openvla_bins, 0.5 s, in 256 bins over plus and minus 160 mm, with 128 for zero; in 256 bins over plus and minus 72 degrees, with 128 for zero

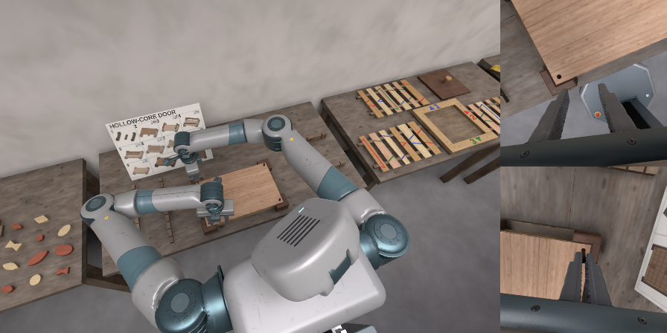R -244 52 1092, -2 52 85, -33 -81 49, 6. L -125 223 981, -2 52 85, 100 -5 5, 49. Base. Camera 1904, 2 -52 -85

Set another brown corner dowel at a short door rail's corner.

129 128 129 128 128 128 0 128 128 128 128 128 128 98 128 128 128
